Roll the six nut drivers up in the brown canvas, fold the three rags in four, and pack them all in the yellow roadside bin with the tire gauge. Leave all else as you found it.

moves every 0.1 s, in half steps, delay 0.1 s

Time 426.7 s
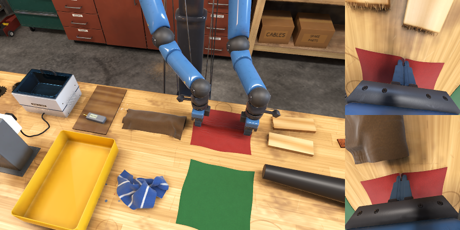C551 R522730418500600499525501597003e484661488 L575730405500600500475500403002e568672484

hold
hold
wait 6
R499484498498500501500 L500484500498500501500
R499464498496500502500 L499464498
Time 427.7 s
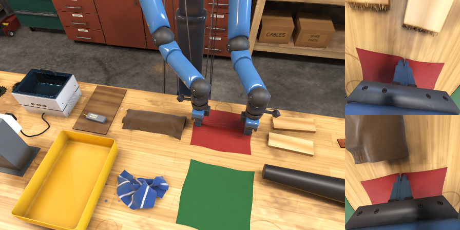C551 R522729418500600499525501597003e484662489 L575729405500600499475499403002e568672485

R499454498496500502500 L499454498496500500500
R499452498496500502500 L499452498494500501500
R498450496495500502500 L498450496492500501500
R497450493490500502500 L498448490490500502500
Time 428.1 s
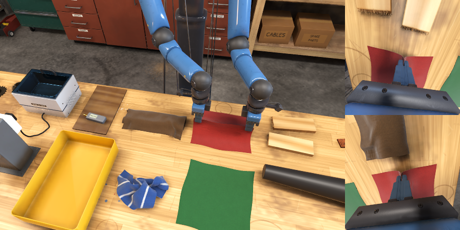C551 R521718417499600495525505597003e484663490 L575719404499600495475495403002e568672485

R497450488488500503500 L497450488490500502500
R496452486488500503500 L496452486491500504500
R494458476490500502500 L494458476491500504500
R492468466491500504500 L493468468490500502500
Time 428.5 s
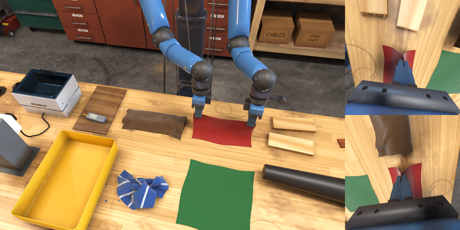C551 R520708414497599486524514596003e484663491 L574708400497599487475487404002e569672484

R492472462491500504500 L491472465490500502500
R490472463488500503500 L492472462488500503500
R491472465488500503500 L492472462488500503500
R492474466490500502500 L492474466490500502500
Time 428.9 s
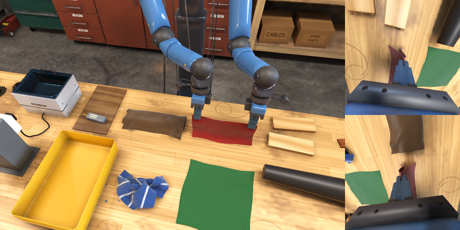C551 R518702405494598479524522595003e485660487 L572702392495598480476479405002e569670480

R496484480494500501500 L494482481492500501500
R498494495
R498498501498500501500 L500500500
hold
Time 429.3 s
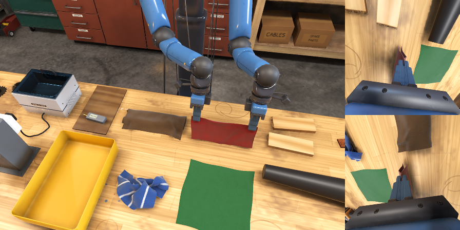C551 R518700403494597476524525594003e485660486 L571700389494597476476476406002e569669479

hold
hold
hold
hold
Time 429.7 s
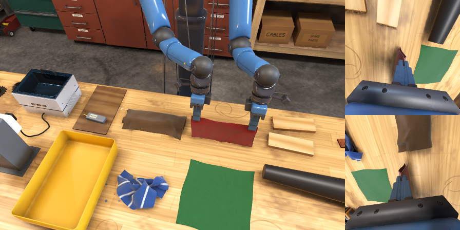C551 R518700403494597476524525594003e485660486 L571700389494597476476476406002e569669479

hold
hold
R500500500
L502500499
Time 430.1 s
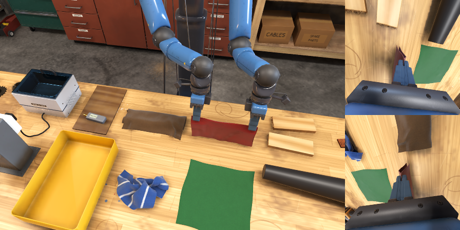C551 R518700403494597476524525594003e485660486 L571700389494597476476476406002e569669479

hold
L500500500
hold
hold
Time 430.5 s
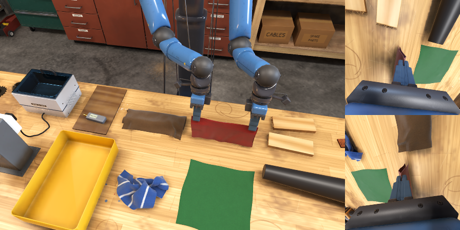C551 R518700403494597476524525594003e485660486 L571700389494597476476476406002e569669479

hold
hold
hold
hold
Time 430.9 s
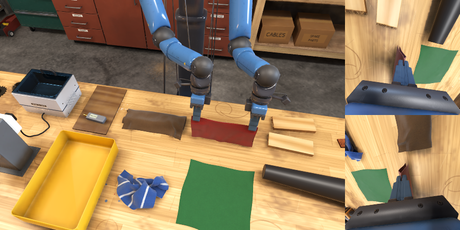C551 R518700403494597476524525594003e485660486 L571700389494597476476476406002e569669479

hold
hold
hold
hold
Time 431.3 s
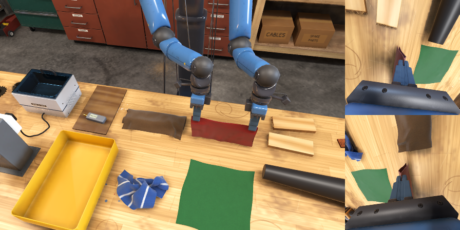C551 R518700403494597476524525594003e485660486 L571700389494597476476476406002e569669479

hold
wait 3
R495498483 L496498482
R490498463 L490498463
R488500453498500501500 L488498453
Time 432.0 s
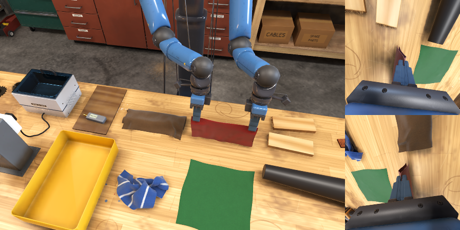C551 R517700400494597476524525594003e485657483 L570700387494597476476476406002e569667475

R488500453 L488500453498500501500
R489498455 L489498455
R491498460497500499500 L491498460496500500500
R496506486496500500500 L497506484
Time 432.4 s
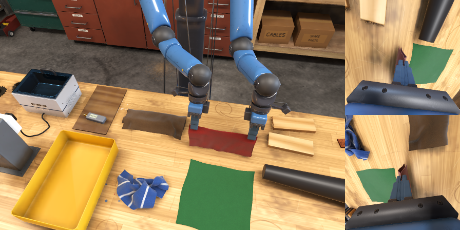C551 R514700390493597476524525594003e486651476 L568700376494597476476475406002e568663467

R500514511 L502514510
R506518524496500502500 L504516524496500502500
R507516525 L507516525
R507522530495500502500 L508522529494500501500
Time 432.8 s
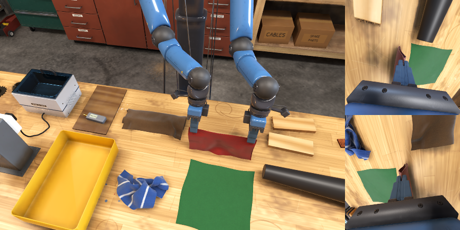C551 R515703392493596473524528593003e485655480 L568703378493596474476473407002e568666472

R507524530492500501500 L507526532492500501500
R507526532492500501500 L508526534492500501500
R508524534490500502500 L508524534492500501500
R508528538490500502500 L507528536490500502500
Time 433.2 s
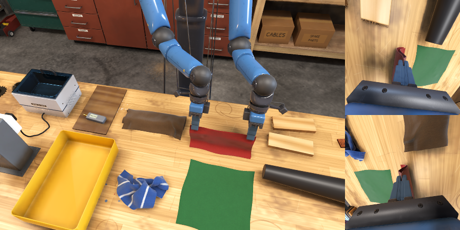C551 R517709398492594468523533591002e484662489 L570709385492595469476468408002e569671483

R509530540490500502500 L509530540488500503500
R511530539488500503500 L511530539488500503500
R508530538488500503500 L510530537488500503500
R507532536488500503500 L509532535488500503500
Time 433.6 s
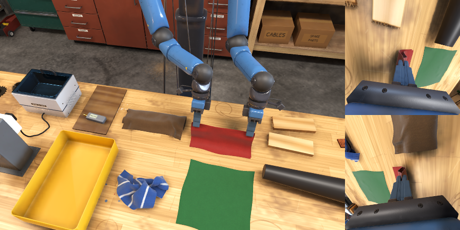C551 R519715407490591460523541588002e482668499 L572715393490591461477460411002e568676496

R508532534488500503500 L509532535488500503500
R508530534488500503500 L508530534488500503500
R508528534490500502500 L508528534490500502500
R507526530490500502500 L507526530492500501500
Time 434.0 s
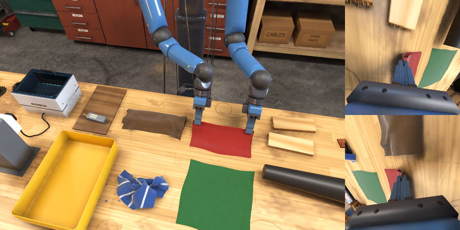C551 R521722414488587453522549584003e480672507 L574722401488588453478452415002e567678508

R505522526492500501500 L506522528492500501500
R507520525495500502500 L505520526492500501500
R507518525495500502500 L507520525494500501500
R505514526 L506512524
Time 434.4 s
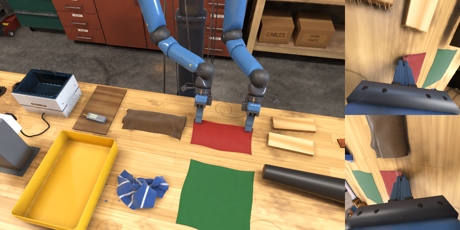C551 R522727420486584448521554582003e479673512 L575727407487585448479447418002e566679516

R504506524498500501516 L506504524498500501516
R505496515 L503498516
R501492506 L501494506
hold
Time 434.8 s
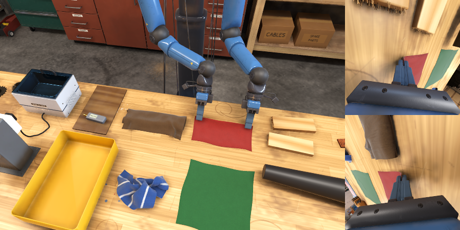C551 R523728424486583447520555581007e478674515 L576728411487584447479445419012e565679520

hold
hold
L500498500
hold
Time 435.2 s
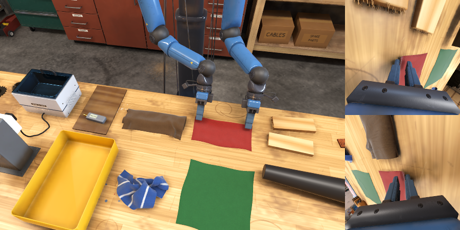C551 R523727424486584447520555581019e478674515 L577728411487584447479445419018e565679519

R501498502 L501498502
R504498514 L504498514
R507496525 L507496525
R507494532 L507496532
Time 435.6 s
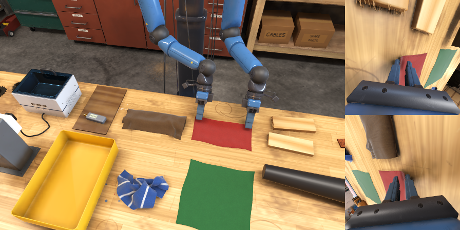C551 R524727426486584447520555581019e477675516 L577727413487584447479446419018e565679522

R507492530502500499506 L506492528502500499506
R504480518512500497500 L504478518514500496500
R502464505524500494512 L501464506524500494512
R501458497529500492500 L499458498528500494500
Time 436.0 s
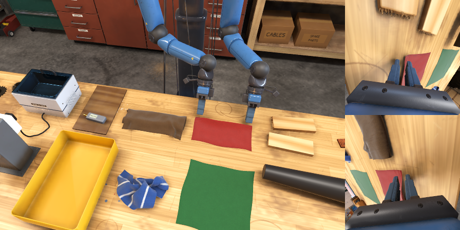C551 R525723431487587452521550584019e477675516 L578723418488587453478451416029e565679521

R498462496527500492500 L500462496528500494500
R499474498518500496500 L501474497518500496500
hold
hold
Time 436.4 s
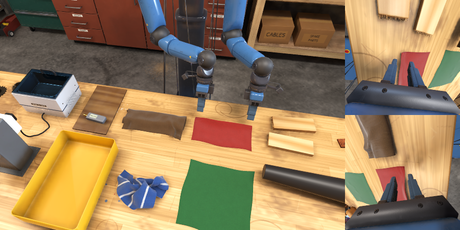C551 R525717430492594467523534591031e479673511 L578717417491594467476466409030e567678513

hold
hold
hold
hold
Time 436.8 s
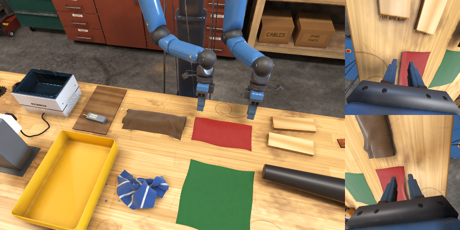C551 R525717431491594466523535591031e479673511 L578717418491594467476466409030e567678513

hold
R508496492498516495503 L508488492502486504505
R516492482498530490507 L514478483502472510510
R519490479497534488500 L518474477503468512500
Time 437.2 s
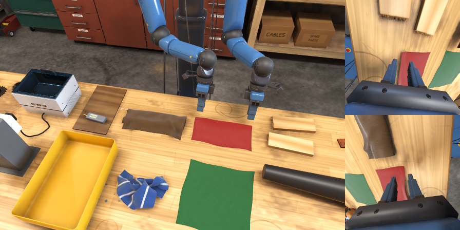C551 R526716430491594466531535588031e481672509 L579715416492594467484466407030e567678511

R519490479496536486510 L518476477503468512511
R519490479496536486500 L518476477503468512500
R519490479497534488503 L517476479502468510505
R517490479497534488500 L517474479502468510500
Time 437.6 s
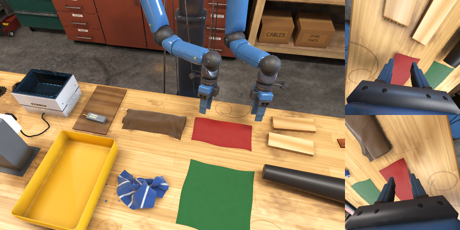C551 R530714425491594467557532576044e485669505 L583710411491594467510468406050e569677504

R518490481497534488504 L517474479503468512505
R519488479496534486500 L517474479503468512500
R519490479496536486503 L519476479503468512505
R517492479497536488500 L518476477503468512500
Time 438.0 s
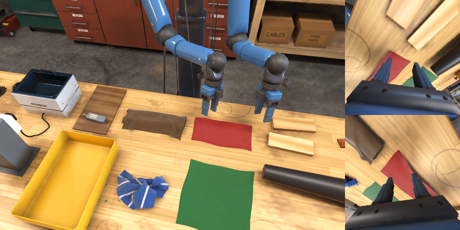C551 R534712420491594466578528557051e489666500 L587705406491594467535472411060e572676497

R519490479497534488504 L515476478502470510500
R518490481497534488500 L509486490502482505500
R518490481496534486504 L503494497
R517488479496534486500
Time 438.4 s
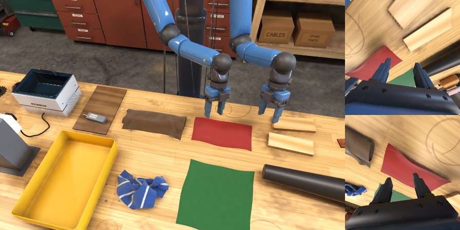C551 R538710415490594467592521533059e493662495 L590701403491594467552476418060e573675493

R517490479497534488503
R519490479497534488500
R520490480496534486504
R518490481496534486500
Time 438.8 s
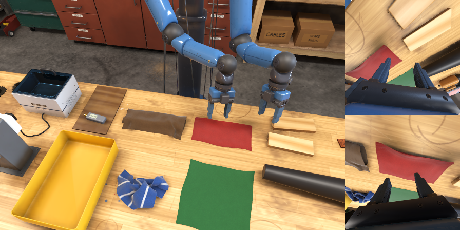C551 R542708411491594467599512507066e497657491 L590701403491594467552476418060e573675493

R517490479497534488504
R517490479497536488500
R518490481497532488500 L501500502
R512494488499520492500
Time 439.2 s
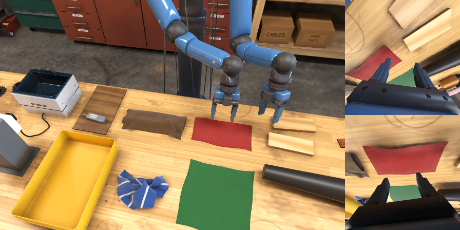C551 R546706406490594467598503480070e501652486 L590701403491594467552476418060e573675493

hold
hold
hold
hold
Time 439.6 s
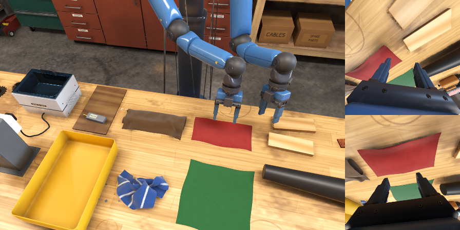C551 R547706405491594467597500474070e501651486 L590701403491594467552476418060e573675493

L500500500
R500510500e498512501 L500510500e500510500
R500526500e498528501 L500526500e500528500
R498540501e498542501 L500540500e500540500
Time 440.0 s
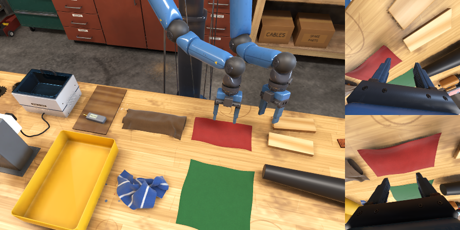C551 R547708405491594467597500475070e501654486 L590703403491594467552476418060e573677493

R500544500e498544501 L500544500e499544503
R500542500e500542500 L500542500e500542500
R500532500e500538500 L500532500e500538500
R500516500e500522500 L500516500e499520498
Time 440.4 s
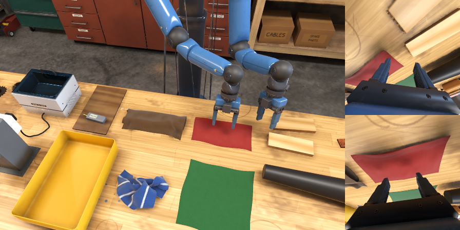C551 R547717405491594467597501475070e501663486 L590712403491594467552476418060e573687493

hold
L498498501
hold
hold
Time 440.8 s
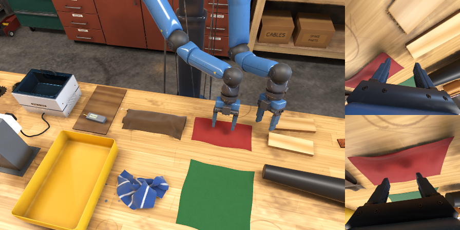C551 R547718405491594467597501475070e501664486 L590713403491594467552476418060e573687493

R497526493
R494550487
R496542491
R500520496
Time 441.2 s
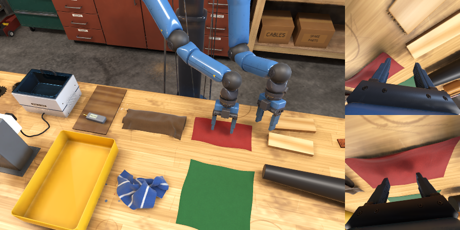C551 R546725403491594468597501475070e501662484 L590713403491594467552476418060e573687493

R500512500
R501512502
R499514503
R500512500
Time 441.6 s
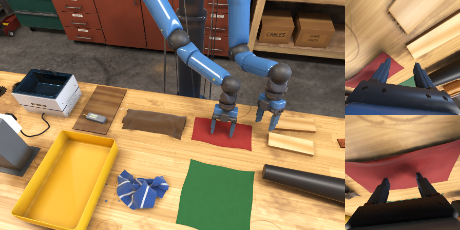C551 R546728403491594467597501475070e502662484 L590713403491594467552476418060e573687493

hold
hold
R498504501500500500493
hold
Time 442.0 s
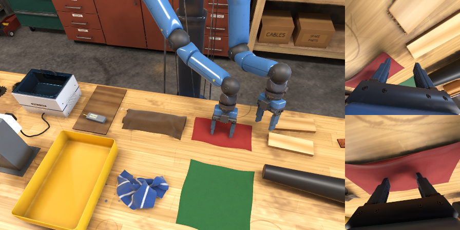C551 R546729403491594467597500475070e501662484 L590713403491594467552476418060e573687493

hold
hold
R498504501501500502496
hold
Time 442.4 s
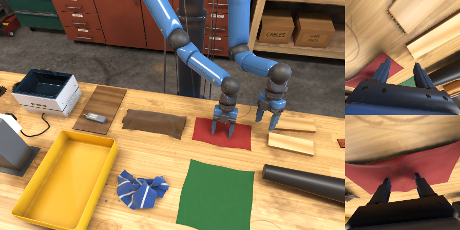C551 R546729403491594467597500475060e502662484 L590713403491594467552476418060e573687493

hold
R499504503500500500495
hold
hold
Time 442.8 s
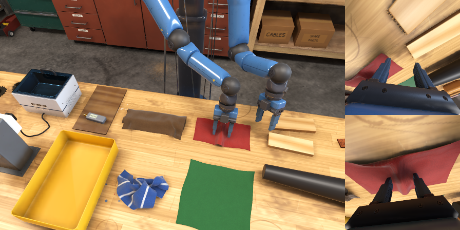C551 R546729403491594467597500475055e501662484 L590713403491594467552476418060e573687493

R498504501501500502495
hold
hold
R498504501500500500495
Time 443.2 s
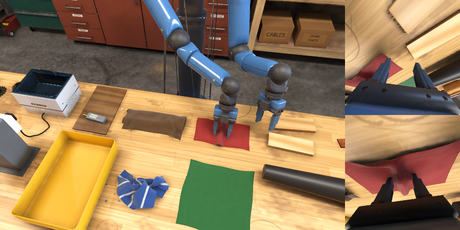C551 R546729403491594467597500475050e502662484 L590713403491594467552476418060e573687493

hold
hold
R498504501501500502494
hold
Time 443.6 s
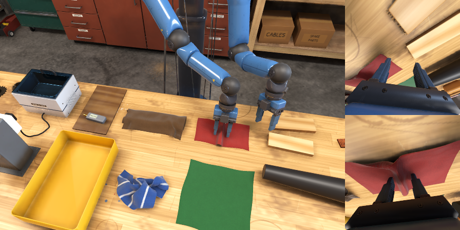C551 R546729403491594467597500475040e502662484 L590713403491594467552476418060e573687493

hold
hold
R499504503500500500496
hold
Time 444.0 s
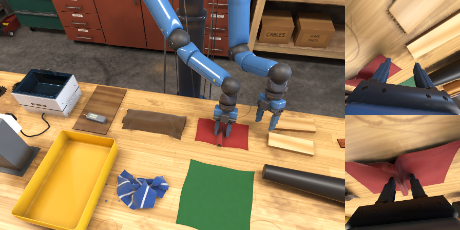C551 R546729403491594467597500474035e502662484 L590713403491594467552476418060e573687493

hold
R498504501503498501494
hold
R498504501500500500500
